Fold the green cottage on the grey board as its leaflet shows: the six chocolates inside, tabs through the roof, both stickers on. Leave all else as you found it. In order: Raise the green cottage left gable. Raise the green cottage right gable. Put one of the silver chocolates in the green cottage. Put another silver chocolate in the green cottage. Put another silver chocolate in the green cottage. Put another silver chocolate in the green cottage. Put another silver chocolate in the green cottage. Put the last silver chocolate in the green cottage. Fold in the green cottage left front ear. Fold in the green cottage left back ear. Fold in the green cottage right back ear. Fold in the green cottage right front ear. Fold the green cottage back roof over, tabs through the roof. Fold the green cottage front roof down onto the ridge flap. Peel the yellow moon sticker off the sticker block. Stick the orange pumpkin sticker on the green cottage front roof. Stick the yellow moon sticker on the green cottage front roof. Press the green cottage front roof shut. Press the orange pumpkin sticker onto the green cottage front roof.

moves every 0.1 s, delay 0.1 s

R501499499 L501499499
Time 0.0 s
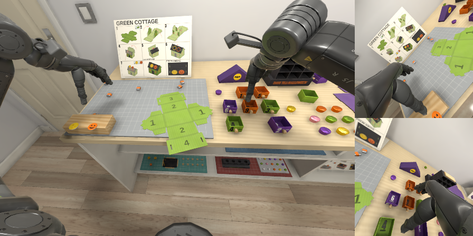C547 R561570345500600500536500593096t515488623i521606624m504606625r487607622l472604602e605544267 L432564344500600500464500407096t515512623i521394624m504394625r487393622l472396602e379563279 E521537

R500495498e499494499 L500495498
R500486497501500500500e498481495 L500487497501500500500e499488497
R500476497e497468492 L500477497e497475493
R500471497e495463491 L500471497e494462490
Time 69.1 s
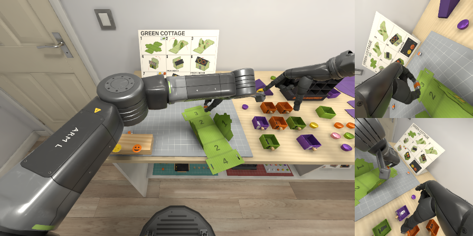C550 R595578339487599493451500587072t515488623i515606624m506544575r490540566l479539560e637553253 L534603348466594499507501400012t515472624i516435625m506455563r490457556l478458551e474552307 E500545

L491510469499481501500
L491514469499481500500
L492520472499484500500
L494525479499489500500
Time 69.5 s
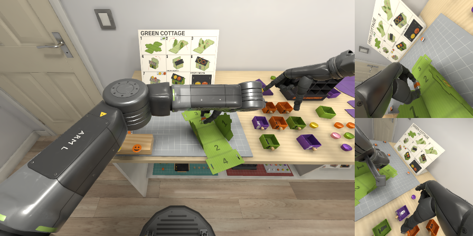C550 R595578339487599493450500587072t515488623i515606624m506544575r490540566l479539560e637554253 L532608337468594491528501404012t515472624i516435625m506455563r490457556l478458551e475557306 E500545

L496525487t501491498i501509497
L498518494t501495499i501505499
L498510497t501496499i500504499m500500502r500501502l501501501
L499505499500499500500l501501502
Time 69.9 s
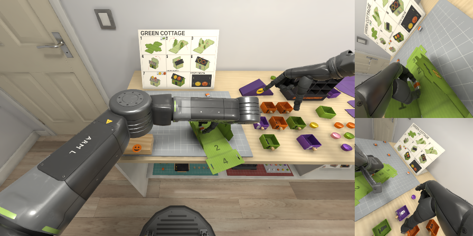C550 R595578339487599493450500587072t515488623i515606624m506544575r490540566l479539560e637554253 L531617334468594489533500406013t515472624i516434625m506455563r490457556l478458551e476563305 E500545

L499503499m500501503r500501503
L499501499500500500500l500500502
L499499499
hold
hold
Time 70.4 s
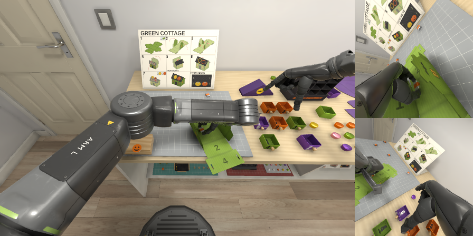C550 R595578339487599493451500587072t515488623i515606624m506544575r490540566l479539560e637554253 L531618334468594488533500406012t515473624i515434625m507456566r490458559l478459554e476563305 E500545

Lt500498500i500503500
Lt500499500i500500501
Lt500501500i500499500
Lt500502500i500498500
Lt500502500i500498499
Lt500502500i500498500
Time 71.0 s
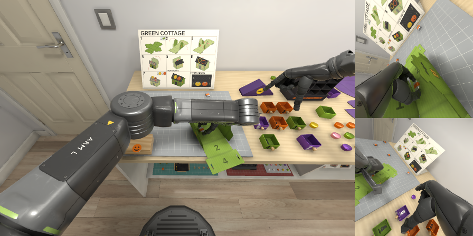C550 R595578339487599493451500587072t515488623i515606624m506544575r490540566l479539560e637554253 L531618334468594489533500406016t515475624i515432625m506456566r490458559l478459554e476563305 E500545

Li500498500
hold
L499496499
L499491499
L498482499501503499500m500500502r500500502l500500501e496487503
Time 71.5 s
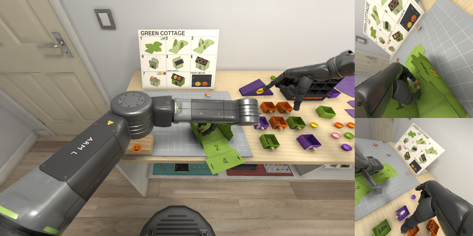C550 R595578339487599493450500587072t515488623i515606624m506544575r490540566l479539560e637554253 L531617334468594489533500406017t515476624i515430625m506456566r490458559l478459554e476563305 E500545

L496473498501508497500t500501500m500500505r500501504l500500502
L493465498501513495500m500500503r500501505
L489462498501516493500m500500502r500501504e468471510
L486463498501517492500m500500502l500500502e464467508
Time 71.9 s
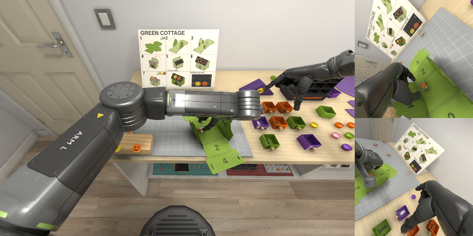C550 R595578339487599493450500587072t515488623i515606624m506544575r490540566l479539560e637554253 L529606334471596494521500402018t515476624i515430626m507456570r490459563l478459556e467554309 E500545

L484464498501518492500r500500502e460469506
L484467497500519492500m500500502e458471503
L483470497499518492500m500500502l501502503e458475500
L482471498499518492500m500500502
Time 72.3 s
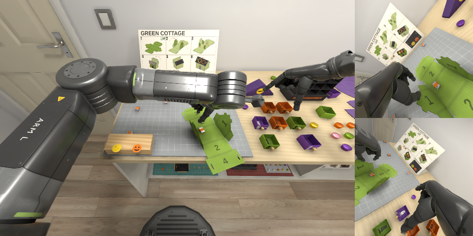C550 R595578339487599493450500587072t515488623i515606624m506544575r490540566l479539560e638554253 L523591333483599502492500400018t515477624i515430626m507457572r490459566l478460558e449542310 E500545

L480473498499518492500m500500502l500501501
L479476498498518493500l500500501e456504496
L479477499497518493500e456507494
L478479499497518493500l501500500e458509492
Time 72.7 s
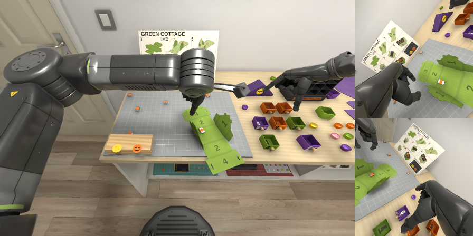C550 R595578339487599493450500587072t515488623i515606624m506544575r490540566l479539560e638554253 L516581333494600502466500406018t515477624i515430626m507457574r490459566l478461560e431541308 E500545

L478480499497518493500
L477482498496518493500
L476484499495518493500
L475486499495518493500
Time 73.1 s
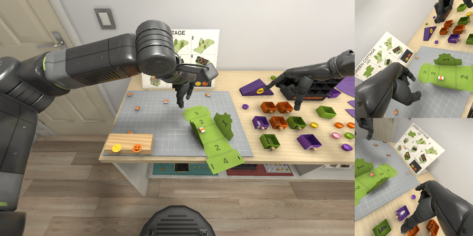C550 R595578339487599493450500587072t515488623i515606624m506544575r490540566l479539560e638554253 L507573333504600497443500418018t515477624i515430626m507457574r490459566l479461559e415545304 E500545

L473488500495518494500
L472490499495518494500
L471492499494518494500
L469495499494519495500
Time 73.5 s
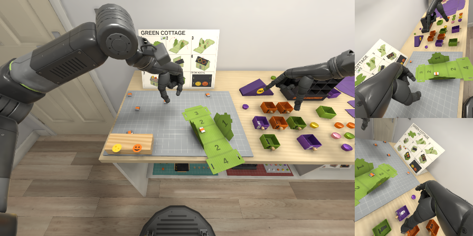C550 R595578339487599493450500587072t515488623i515606624m506544575r490540566l479539560e638554253 L498570332510599490426500432018t515477624i515430626m507457574r490459566l479461559e404550298 E500545

L466499499494519496500
L461505499494517496500
L456512499494514497500
L453520498496510498500e477514479
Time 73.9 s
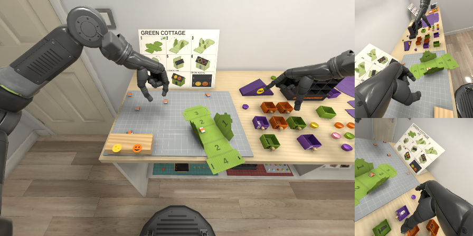C550 R595578339487599493451500587072t515488623i515606624m506544575r490540566l479539560e638554253 L484570332512597478412500453018t515477624i515430626m507457574r490459566l479461559e396557292 E500545

L453527497e474514474
L457534497e475513473
L460540497
L465544498
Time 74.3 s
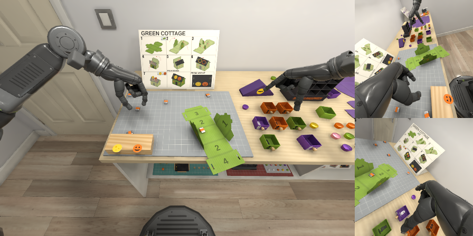C550 R595578339487599493451500587072t515488623i515606624m506544575r490540566l479539560e638554253 L464585331512596475409500458018t515477624i515430626m507457574r490459566l479461559e386563281 E500545

L470546498
L476547498
L484544498
L491532499
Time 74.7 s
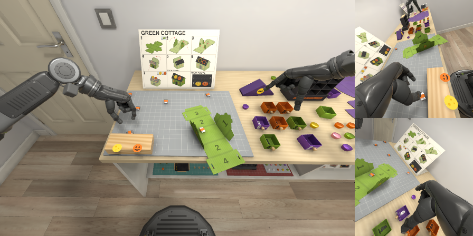C550 R595578339487599493451500587072t515488623i515606624m506544575r490540566l479539560e638554253 L455602331512596475409500458018t515477624i515430626m507457574r490459566l479461559e381569273 E500545

L496515499
hold
hold
hold
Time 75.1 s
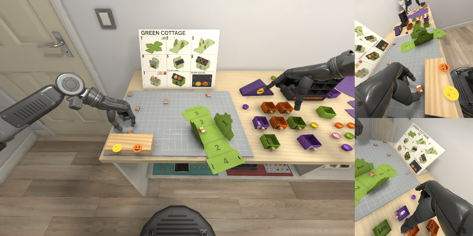C550 R595578339487599493451500587072t515488623i515606624m506544575r490540566l479539560e638554253 L453608331512596475409500458018t515477624i515430626m507457574r490459566l479461559e381571272 E500545

hold
L500506500500499500500t500502500i500497500
L501513501t500506500i500494500
L501517500500499500500
L501516500
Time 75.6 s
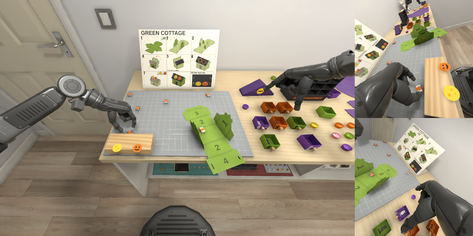C550 R595578339487599493450500587072t515488623i515606624m506544575r490540566l479539560e638554253 L453611331512596475409500458023t515480624i515426626m507457574r490459566l479461559e381572272 E500545

L500515500
L500513500e500501500
L500508499
L499502499
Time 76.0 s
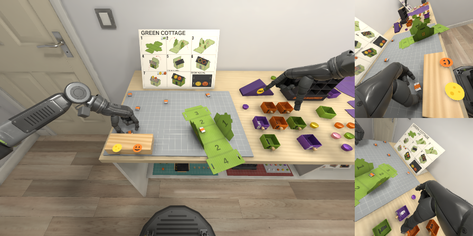C550 R595578339487599493450500587072t515488623i515606624m506544575r490540566l479539560e638554253 L454618331512596475410500457027t514482624i515424626m507457574r490459566l479461559e381573272 E500545

hold
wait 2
Lt500494500i500506500
hold
hold
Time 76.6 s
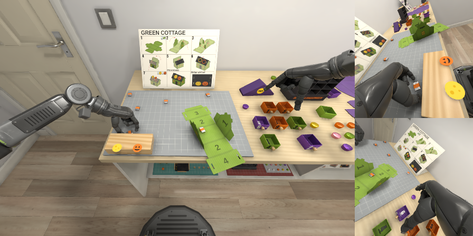C550 R595578339487599493450500587072t515488623i515606624m506544575r490540566l479539560e638554253 L453618331512596475410500457022t515480624i515428626m507457574r490459566l479461559e381573271 E500545

Lt500495500i500506500
Lt500495500i500506500
Li500506500
Lt500494500i500506500
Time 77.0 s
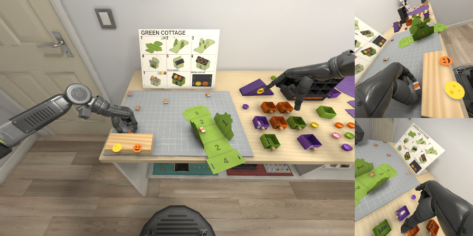C550 R595578339487599493450500587072t515488623i515606624m506544575r490540566l479539560e638554253 L453618331512596475410500457016t515476625i515434626m507457574r490459566l479461559e381573272 E500545

Lt500494500i501506500
Lt500496499i500503499
Lt500492498i501507498m500500499r500500499l500500499
Lt501488496i502511496m500500497r500500497l500500497
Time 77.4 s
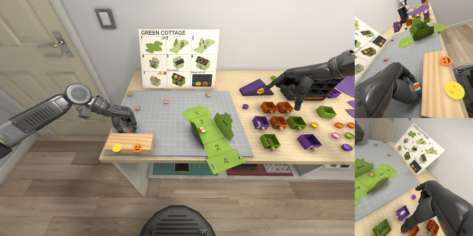C550 R595578339487599493450500587072t515488623i515606624m506544575r490540566l479539560e638554253 L453618331512596475410500457014t515476625i515436626m507457574r490459566l479461559e381573272 E500545

Lt501488497i502510497
L500497499t500491498i501508498m500500497r500500497
L500491499t500495499i500504499m500500497r500500497l501500498
L500481500m500500497l500499498
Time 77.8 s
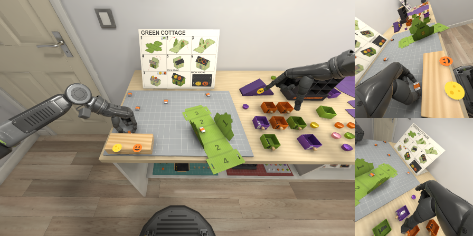C550 R595578339487599493450500587072t515488623i515606624m506544575r490540566l479539560e638554253 L454616331512596475410500457013t515475624i515437626m507456570r490460562l479461556e381573271 E500545

L500472500m500500497r500500497
L499474499r499499498l500499499
L499486499
hold
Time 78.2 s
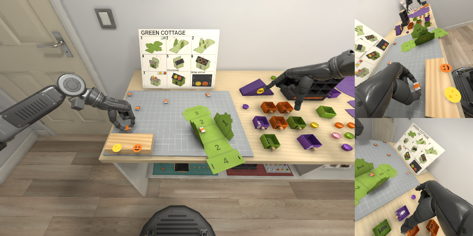C550 R595578339487599493450500587072t515488623i515606624m506544575r490540566l479539560e638554253 L453608331512596476410500457013t515475624i515436626m507456567r490459559l479460554e381570272 E500545

L500499499
hold
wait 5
L507488499500496500500
L515477498500491500500
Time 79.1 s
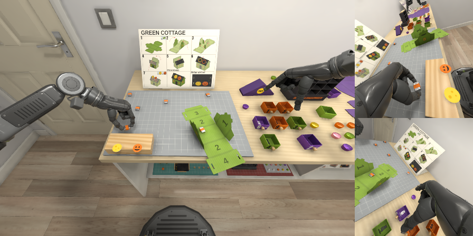C550 R595578339487599493450500587072t515488623i515606624m506544575r490540566l479539560e638554253 L455606331512596475410500455013t515475624i515436626m507456567r490459559l479459554e381570272 E500545

L524471498500486500500
L530473497500482500500
L535476497500481500500
L538479496500480500500t501494499i501506498
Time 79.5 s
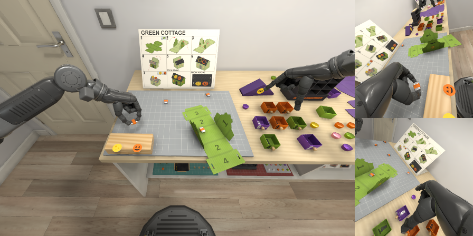C550 R595578339487599493450500587072t515488623i515606624m506544575r490540566l479539560e638554253 L467596330517596479423500436013t515475624i515436626m507456567r490459559l479459554e382566276 E500545

L540482497500480499500t501493499i501507498m500499499l500500499
L541485497501480499500t501492499i501508498m500499498r500499499l500500498e517491522
L541488496500480500500t501490498i501509498m500500497r500499498
L541490496500480500500t501492498i501508498m500500497r500499498l500499498
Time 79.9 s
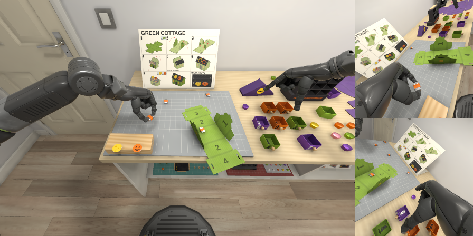C550 R595578340487599493450500587072t515488623i515606624m506544575r490540566l479539560e638554253 L483590330522596485444500417013t516474625i515436625m507456565r490458558l478459553e389563285 E500545

L542493496500480499500t500491498i501509497r500499498
L542495496500480499500t501490498i502511497r500499498l500499499
L543498496500480500500t501488497m500499499
L543500496500480500500
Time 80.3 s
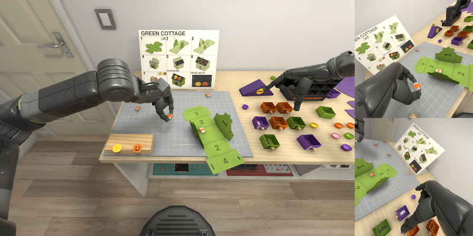C550 R595579340487599493450500587072t515488623i515606624m506544575r490540566l479539560e638554253 L501589329526596491469500405013t516474624i516437625m507455563r490457556l478458551e405563298 E500545

L543503496501480500500t500490498i501509497e554496528
L543506496500479500500t500492498e558496525
L543510496500480500500t500496499i500505498m500500501e560500520
L543514496500480500500t500495499i500506499m500501502r500501501l501501501e563504515
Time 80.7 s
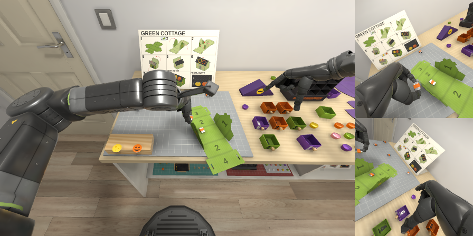C550 R595578339487599493451500587072t515488623i515606624m506544575r490540566l479539560e638554253 L519591328527596499497500400014t515475624i515437625m507455563r490457556l478458551e427561308 E500545

L543518496501480500500i500505499m499501503r500501502l501501502e564507509
L542523496501480500500e561510504
L540530496500482500500r500500502e558507499
L536537496500484500500m500500501e551506496
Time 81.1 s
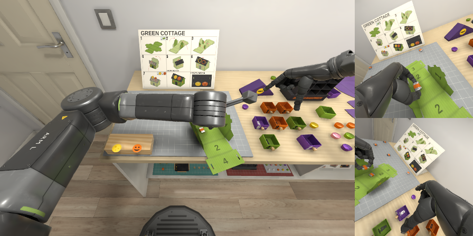C550 R595578339487599493451500587072t515488623i515606624m506544575r490540566l479539560e638554253 L537601327526596506524500403014t515475624i515436625m506456565r490458558l478459553e452565310 E500545

L525537497501490499500t501494499i501507498e535509495
L514535498501496499500t501492499i501508498r500500499
L505525499t501491498i502509497m500499499l500499499
L501515499t500495499i501505499e503514496
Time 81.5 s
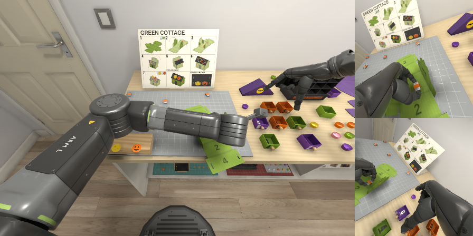C550 R595578339487599493451500587072t515488623i515606624m506544575r490540566l479539560e637554253 L544615326526596509533500406013t516475624i515437625m506456566r490458558l478459553e462569308 E500545

L499507499500500500500t500495499m500499500e501510497
L499504499m500501501r500500501l501501501
Lm500501502
L499500499
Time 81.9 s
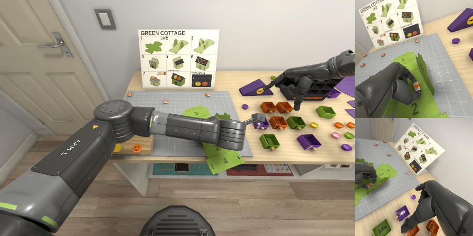C550 R595578339487599493450500587072t515488623i515606624m506544575r490540566l479539560e638554253 L545618327526596509533500406013t515475624i516436626m506456566r490458559l479459553e462572307 E500545

Li500506498
hold
Lt501494499i501507498
Lt500497499i500503499
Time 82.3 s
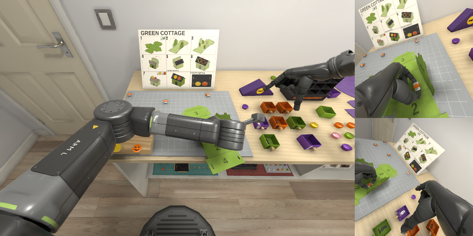C550 R595578339487599493451500587072t515488623i515606624m506544575r490540566l479539560e638554253 L545618327526596509533500406013t515475624i515436625m506456567r490458559l479460553e462572307 E500545

Lt499500500i500500501
Lt500501500i500499500
Lt500502500i500499500
Lt500503500i500498500
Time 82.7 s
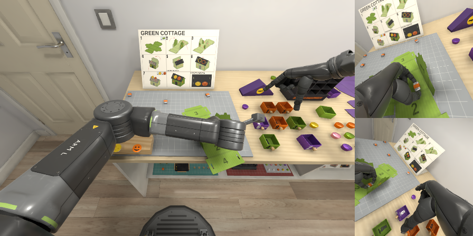C550 R595578339487599493450500587072t515488623i515606624m506544575r490540566l479539560e638554253 L545618327526596509533500406015t516476624i515434625m506456567r490458559l479460553e462572307 E500545

Lt500504500i500497500
Lt500504500i500497500
Lt500504500i500496500
hold
Lt499503500
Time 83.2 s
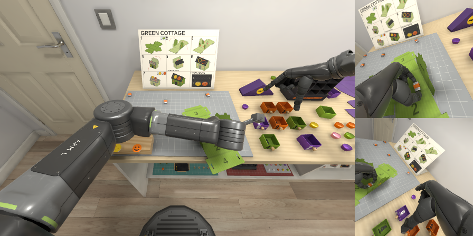C550 R595578339487599493450500587072t515488623i515606624m506544575r490540566l479539560e638554253 L545618326526596509533500406020t516479624i515431625m506456567r490458559l479460553e462572307 E500545

L499496499
L499491499
L497482501t500500501i500498500m500500501r500501501l500500501
L492472503500501500500t500497500i500499500m500500504r500502503e495482505
L483465507500503501500t500496500m500500506r500501505l500501502e485468508
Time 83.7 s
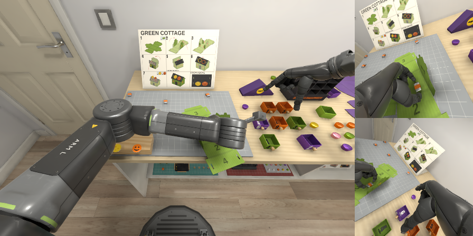C550 R595578339487599493450500587072t515488623i515606624m506544575r490540566l479539560e637554253 L543611327526596509533500406022t515480625i515429625m506456568r490459560l479460554e460569308 E500545

L473462511499505502500e473464508
L464464515499506503500m500501503r500499503l500500502e464471506
L459469517499507503500m500500502r500500502l500500502e458480503
L456474519499507503500e455484500
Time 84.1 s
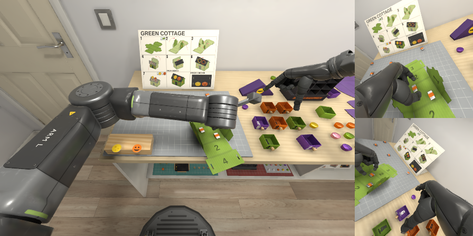C550 R595578339487599493450500587072t515488623i515606624m506544575r490540566l479539560e638554253 L530597333523597506525500403019t515477624i515429625m506457573r490459565l478460556e446557311 E500545

L454478521499507503500r500501501l500500502e454487496
L452483521499507503500e453490493
L451487521500507503500r500500501l500500502e454493490
L451490521500507503500e457501488
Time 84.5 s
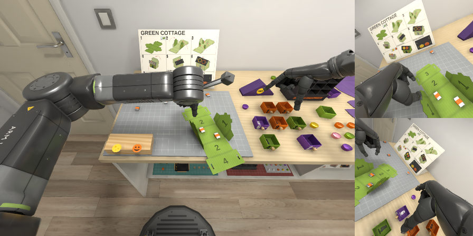C550 R595578339487599493450500587072t515488623i515606624m506544575r490540566l479539560e638554253 L514591340520598503516500401019t515477624i515429625m506457574r490460566l478460558e427552308 E500545

L451493522500507503500
L451498521499506503500
L450500522500506504500l501501500
L450503521500507503500
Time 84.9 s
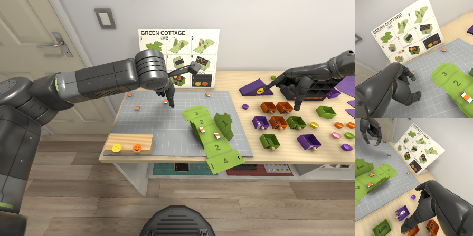C550 R595578339487599493450500587072t515488623i515606624m506544575r490540566l479539560e638554253 L494589350515599501507500400019t515477624i515429625m506457574r490460566l478460559e410554302 E500545

L451507521500507503500
L452511521500506503500e473504482
L453514521500506503500e475503482
L454518520501506503500
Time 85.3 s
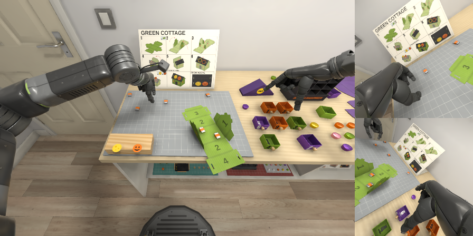C550 R595578339487599493450500587072t515488623i515606624m506544575r490540566l479539560e638554253 L474593359511599499497500400019t515477624i515429625m506457574r490460566l479461559e398556294 E500545

L455523519501506503500
L462527516501505502500
L471530511500503501500
L482524506
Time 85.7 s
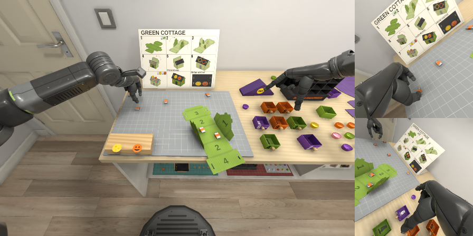C550 R595578339487599493451500587072t515488623i515606624m506544575r490540566l479539560e638554252 L458603366507600499489500401019t515477624i515429625m506457574r490460566l479461559e392560288 E500545

L491512502
L498502500
hold
hold
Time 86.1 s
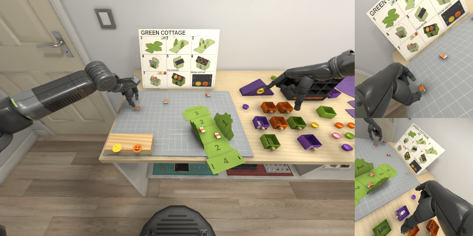C550 R595578339487599493450500587072t515488623i515606624m506544575r490540566l479539560e638554252 L454608368507600499489500401019t515477624i515429625m506457574r490460566l479461559e392562288 E500545

L500505499501497500500t500503500i500497500
L500511499501495500500t500506500i500495500
L500516499500496500500
L499516499
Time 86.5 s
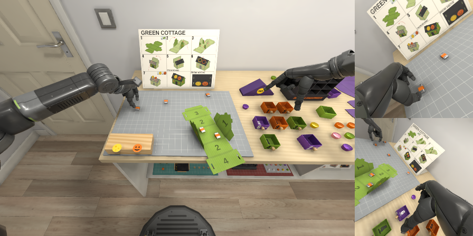C550 R595578339487599493451500587072t515488623i515606624m506544575r490540566l479539560e638554253 L454611368507600500493500400024t515481624i515426625m506456574r490460566l479461559e392564288 E500545

L499516499t500501500e501504500
L499514499
L499508499
hold
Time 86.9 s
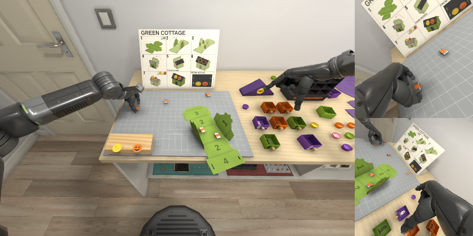C550 R595578339487599493450500587072t515488623i515606624m506544575r490540566l479539560e638554253 L454617368507600500494500400027t515483624i515424625m506456574r490460566l479461559e392566288 E500545

hold
hold
Lt500495500i500505500
hold
Lt500495500i500505500
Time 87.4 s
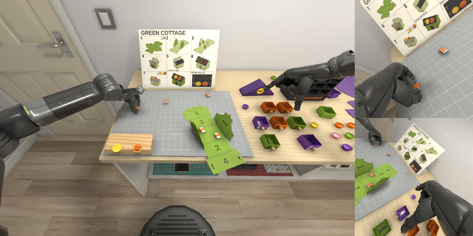C550 R595578339487599493450500587072t515488623i515606624m506544575r490540566l479539560e638554253 L454618368507600500494500400022t515480624i515427626m506456574r490460566l479461559e392566288 E500545

Lt500496500i500505500
Lt500496500i500505500
Lt500496500i500505500
Lt500496500i500506500
